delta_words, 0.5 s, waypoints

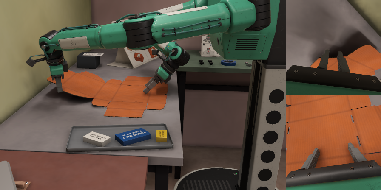R 25 447 1416, -67 74 7, 11 0 99, 80. L -341 401 1268, -1 95 31, -31 -29 90, 24. Base. Camera 465, 0 32 95, 100 -1 0

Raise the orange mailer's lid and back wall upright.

R left 1 down 10 away 1 tipnear 1 cw 1 tipright 1 open 1 L right 41 up 65 away 1 tipaway 2 tipright 11 open 1
